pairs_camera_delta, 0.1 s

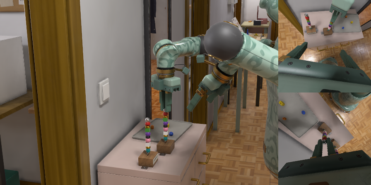R 98 57 1494, 1 97 26, 63 19 -75, 16. L 208 35 1359, -41 71 58, 66 -21 72, 110. Camera 617, -2 -96 -26

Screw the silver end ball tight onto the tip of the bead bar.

R: position x=+0 y=+1 z=+0 rotation rx=-0.1 ry=-0.1 rz=-0.1 grip=+15 | L: position x=+0 y=+0 z=+0
